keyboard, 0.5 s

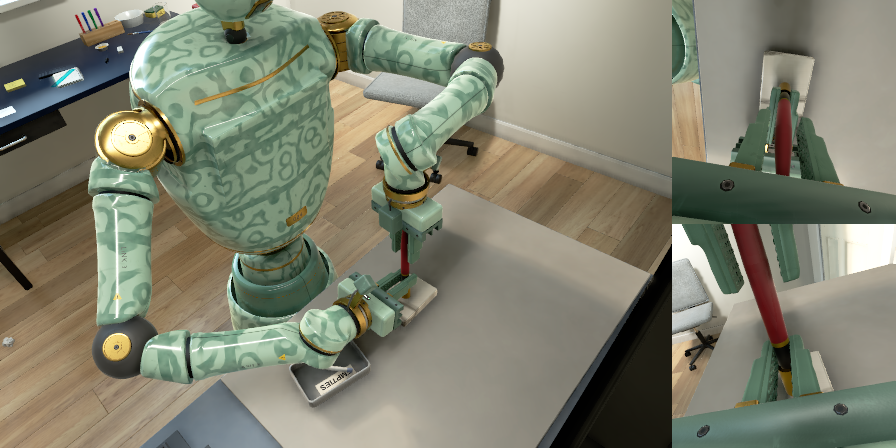R 53 665 554, 72 17 67, 68 1 -73, 13. L 53 591 553, -2 100 0, 64 1 -77, 27. Base. Camera 741, -8 68 73, 99 11 0

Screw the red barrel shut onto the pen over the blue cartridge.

R> x5 L> w1 q13 x17
